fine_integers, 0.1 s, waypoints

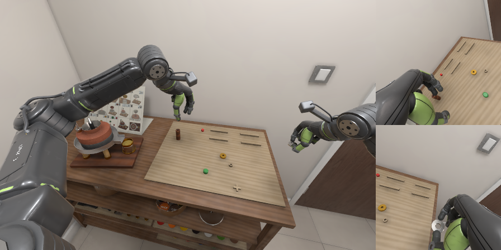R 625 -96 248, -1 28 -96, 100 3 0, 12, tips 17 26 106, 18 63 108, 7 44 67, -10 42 59, -21 40 54. L 516 280 327, -1 0 -100, -100 10 1, 40, tips 15 -19 125, 24 -74 125, 6 -74 125, -10 -40 66, -22 -39 59. Base. Head 28 36. Camera 102 42 621, 72 38 -58, 47 -89 0
62529,-9554,24754,-20421,-20939,-2839,1235,1653,2583,10617,1770,6278,10800,652,4359,6674,-969,4205,5896,-2149,4017,5354,51630,27983,32705,21087,-23251,-125,3975,1519,-1922,12459,2368,-7426,12517,631,-7368,12470,-986,-4019,6596,-2163,-3919,5934,0,0,0,4840,6209

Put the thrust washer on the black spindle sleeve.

62926,-9259,26919,-20412,-20945,-2844,956,1645,2773,10563,1864,5858,10629,649,4358,6685,-976,4207,5886,-2121,4010,5352,51580,27958,32706,21084,-23286,-102,4037,1497,-1905,12433,2343,-7503,12524,635,-7386,12476,-990,-4010,6597,-2119,-3901,5935,18,29,2,4837,6209
